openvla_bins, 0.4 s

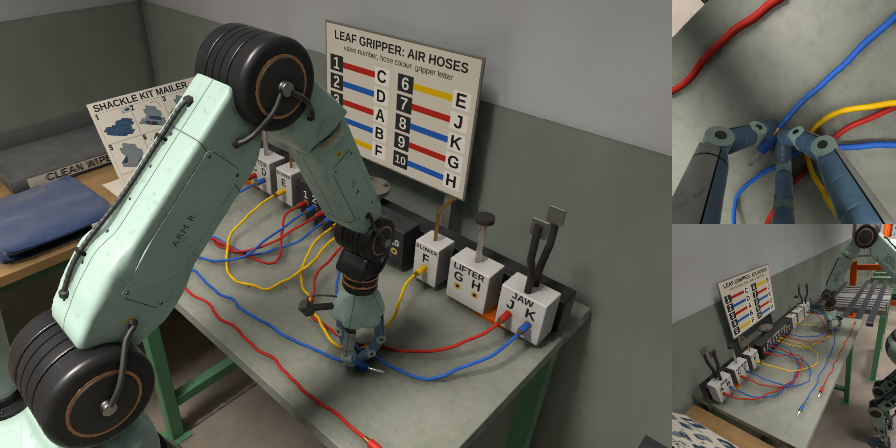R 31 238 988, -6 89 45, 30 -41 86, 6, tips 0 -18 146, -1 1 145, -12 6 145. Base. Camera 752, 0 -84 -54

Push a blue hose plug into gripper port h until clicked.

130 106 116 135 121 119 5 128 128 128 127 127 128 128 128 128 128 128 128
